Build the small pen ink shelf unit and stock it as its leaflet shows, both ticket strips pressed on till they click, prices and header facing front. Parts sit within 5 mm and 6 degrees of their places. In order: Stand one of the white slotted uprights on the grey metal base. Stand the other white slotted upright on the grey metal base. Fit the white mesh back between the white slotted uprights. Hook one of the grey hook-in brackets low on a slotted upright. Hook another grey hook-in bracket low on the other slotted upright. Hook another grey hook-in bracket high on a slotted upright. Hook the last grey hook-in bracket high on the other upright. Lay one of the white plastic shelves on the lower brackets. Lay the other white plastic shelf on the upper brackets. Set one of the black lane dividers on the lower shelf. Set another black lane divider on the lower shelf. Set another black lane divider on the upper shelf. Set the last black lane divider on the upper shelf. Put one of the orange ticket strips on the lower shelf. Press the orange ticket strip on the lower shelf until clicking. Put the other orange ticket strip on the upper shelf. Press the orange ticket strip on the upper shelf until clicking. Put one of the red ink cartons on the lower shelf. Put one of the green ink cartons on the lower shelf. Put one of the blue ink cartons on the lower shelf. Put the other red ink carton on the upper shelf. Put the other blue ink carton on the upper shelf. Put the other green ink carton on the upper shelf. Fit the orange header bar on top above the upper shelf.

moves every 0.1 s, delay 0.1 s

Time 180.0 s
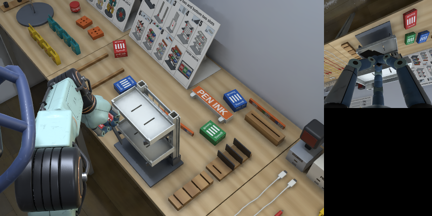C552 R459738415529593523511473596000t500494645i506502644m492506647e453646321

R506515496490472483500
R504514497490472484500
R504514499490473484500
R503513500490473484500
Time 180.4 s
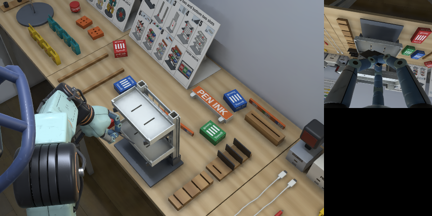C552 R461744414540588525469487594000t500494645i506502644m492506647e451647324

R501513501489472484500
R501513502489472484500
R500513504489471484500
R499512505489472484500
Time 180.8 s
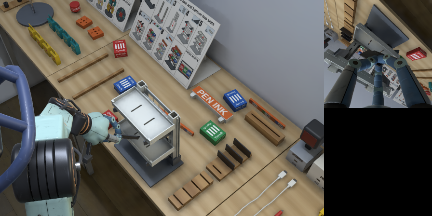C552 R463749414550581531433514573000t500494645i506502644m492506647e449648327

R498512506489472484500
R498513508489472485500
R499514510489473485500
R503513512491477487500
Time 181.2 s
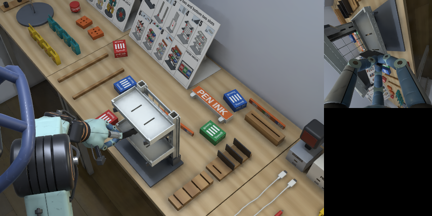C552 R462756418554573542416546529000t500494645i506502644m492506647e447650331

R506512512493482490500
R508508511496489494500
R509505509498494497500
R506502505
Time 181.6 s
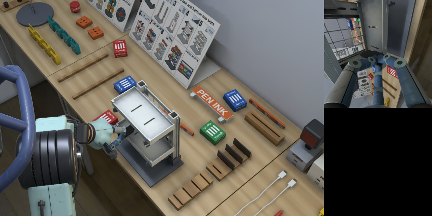C552 R465760424553570547419558504000t500494645i506502644m492506647e448654335

hold
hold
hold
R503501502503502501500
R507503505505504502500
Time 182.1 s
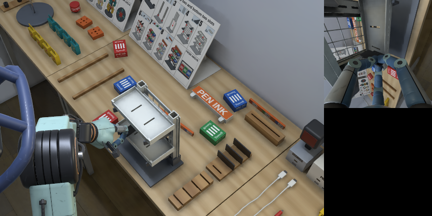C552 R466760424553570548419559503000t500494645i506502644m492506647e448654336

R509506508504504501500
R510508509502502501500
R511506508
R510504507499500501500
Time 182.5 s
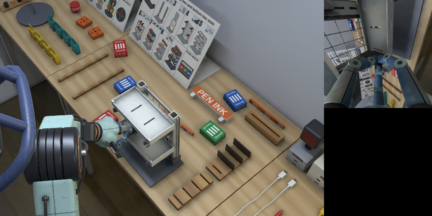C552 R469762427554569549418557510000t500494645i506502644m492506647e449656339

R505503504499500501500
R502503501
R500503500
R500503500
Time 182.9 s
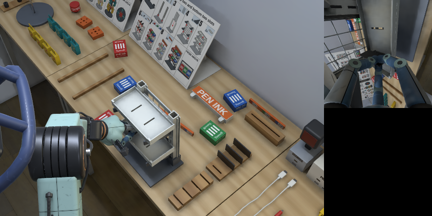C552 R472764430553570548418556510000t500494645i506502644m492506647e451657341

R500502500
hold
hold
hold
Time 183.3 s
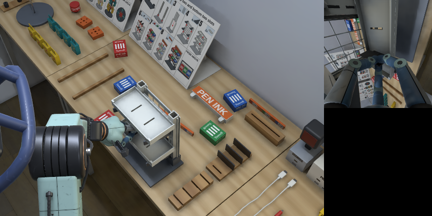C552 R472765430553570548418556510000t500494645i506502644m492506647e451658341

R500501500
R500503501
R501504501
R501503500
hold
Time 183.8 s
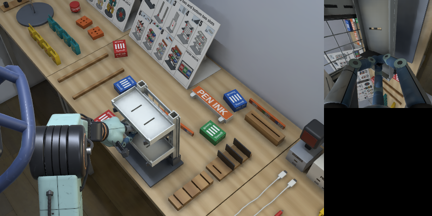C552 R472766430553570548418556510000t500494645i506502644m492506647e451659342

R500501500
hold
Ri466482465
Rt500523484i472485476m531480473
Rt500508495i489494493m512492493
Rt500499500i501500500m499500500
Rt500497500i503502500m498502500
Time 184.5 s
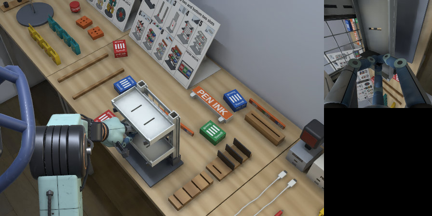C552 R472767430553570548418556510000t500493646i506501645m491506647e451659342

Rt500496500i504503500m497503500
Rt500497499m498502499
hold
hold
